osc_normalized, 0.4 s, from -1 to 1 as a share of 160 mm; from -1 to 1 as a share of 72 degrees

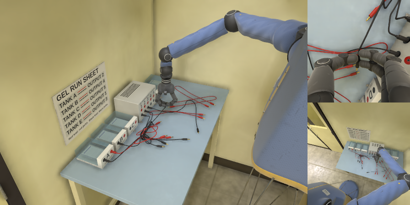R 785 -387 65, -1 1 -100, 93 36 0, 1, tips 0 -13 159, 15 9 159, -15 12 160. Base. Camera 136 843 1016, 43 -71 -55, -86 -51 -2

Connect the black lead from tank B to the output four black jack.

[0.042, -0.154, -0.011, 0.000, 0.000, 0.000, 1.00, 0.000, 0.000, 0.000, 0.000, 0.000, 0.000, 0.000, 0.000, 0.000, 0.000, 0.000, 0.000]
